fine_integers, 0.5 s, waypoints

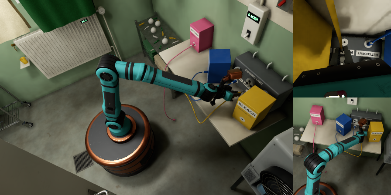R 893 -181 891, 86 8 -50, -25 92 -29, 14. Base. Camera 434 -787 1888, -6 59 -80, 97 -15 -19
89271,-18112,89083,-4511,20535,-1526,1417,0,0,0

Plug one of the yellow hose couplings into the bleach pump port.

89758,-18266,88624,-4527,20509,-1536,0,3,-16,-5
